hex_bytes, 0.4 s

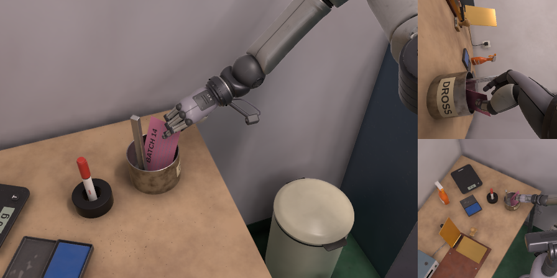R -77 655 657, -68 74 -1, -48 -44 -76, 12, tips 12 22 104, 13 57 105, 5 36 62, -8 34 55. Camera 1525, 0 72 70, 100 0 0

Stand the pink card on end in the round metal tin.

7FB803802800800800EBB8018358007F87D0803800800800800800800
